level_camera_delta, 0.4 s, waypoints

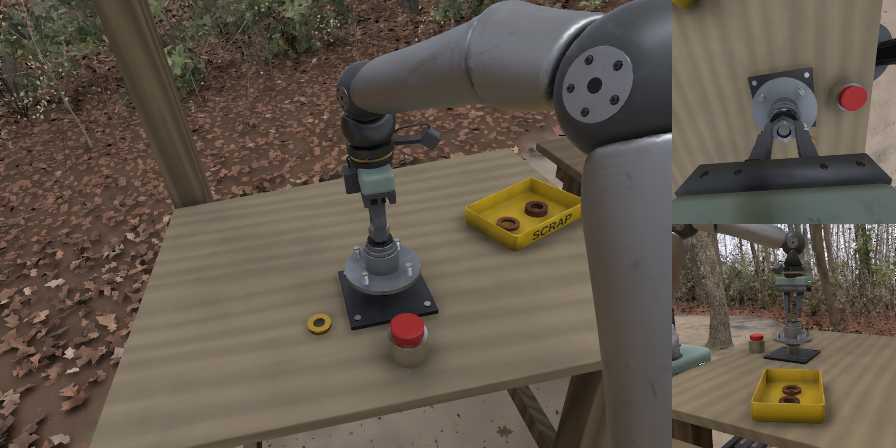R 17 394 583, 0 100 0, 8 0 -100, 29. Base. Camera 539, -7 54 84, 99 13 0

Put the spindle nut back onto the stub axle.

R500502500500596501491 B500500500
